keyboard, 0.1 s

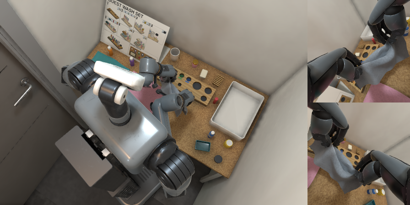R 146 1208 471, -1 100 0, 76 1 65, 2, tips 17 43 121, 25 62 125, 6 61 127, -13 55 122. L 75 1209 590, -1 100 0, -94 -1 -35, 2, tips 20 -46 119, 25 -65 126, 6 -65 124, -14 -59 122. Base. Camera 1408, 0 93 36, 100 0 0

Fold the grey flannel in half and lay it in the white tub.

R> a5 r3 w4 e2 x2 ring 0 -1 0 L> a1 r2 w8 e2 x2
